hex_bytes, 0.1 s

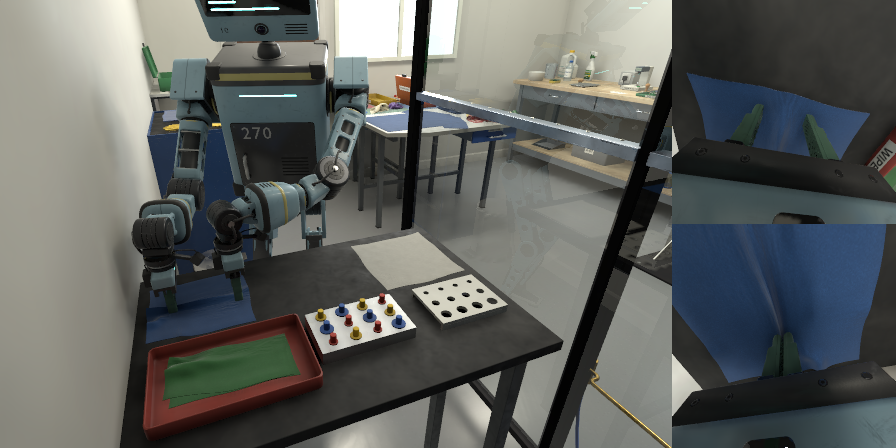R -417 616 779, 0 100 0, 34 0 -94, 2. L -270 608 840, 1 100 1, 35 1 -94, 56. Base. Camera 629, -1 45 89, 100 2 0

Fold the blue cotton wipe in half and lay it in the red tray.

800800800800800800F918028097F88008008007D2800800800
